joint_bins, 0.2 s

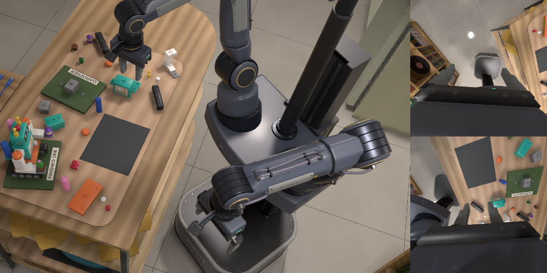R joints 10 0 -2 102 -20 75 -31, 360 -350 1139, 0 1 -100, 42 -91 -1, 42. L joints -13 20 0 78 -20 86 16, 475 199 1190, 0 0 -100, 0 -100 0, 110. Torso joints 575. Base. Camera 860 432 2237, -42 -36 -83, -79 60 13

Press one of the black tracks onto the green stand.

143 130 112 130 130 113 81 97 128 128 128 128 128 128 128 255 128 128 128 128
